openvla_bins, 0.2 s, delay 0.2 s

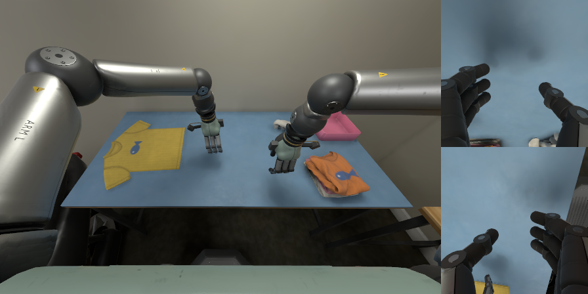R 208 53 556, -2 52 86, 7 86 -51, 45, tips 0 -32 145, 23 31 147, 0 30 147, -23 31 147. L -21 -18 687, 17 64 75, 0 -76 65, 69, tips 0 45 145, 23 -43 147, 0 -42 147, -23 -43 147. Base. Head 0 49. Camera 601, 0 -66 -75

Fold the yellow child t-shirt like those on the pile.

128 128 128 128 128 128 90 128 128 128 128 128 128 128 128 128 128 128 128 128 128 128 128 128 128 141 128 128 128 128 128 128 128 128 128 128 128 128 145 171 128 128 128
